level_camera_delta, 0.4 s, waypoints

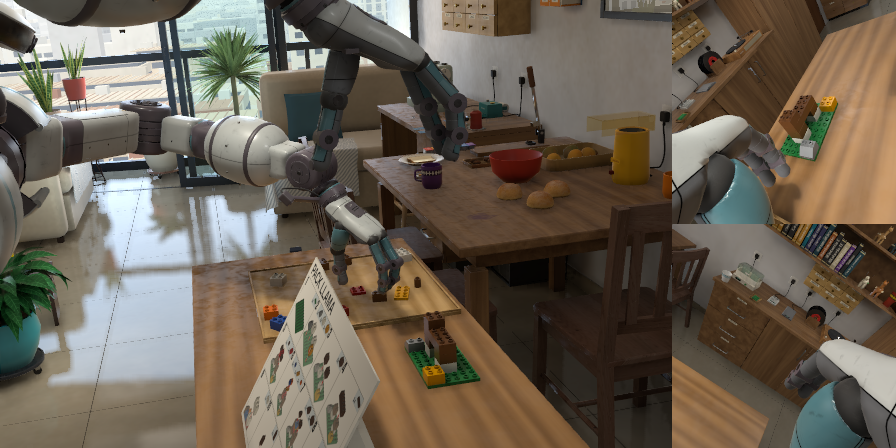R 40 178 828, 0 100 0, 98 0 21, 119, tips 21 -14 152, 30 130 154, 6 130 155. L 13 572 1427, 1 100 0, -85 0 53, 77, tips 21 -9 153, 34 -107 155, 9 -107 155. Base. Camera 684, -2 30 95, 100 7 0

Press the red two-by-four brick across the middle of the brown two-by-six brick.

R500500500500500500500t500500500 L433548571499538501501t500500500i500499500m500500500 B500500500
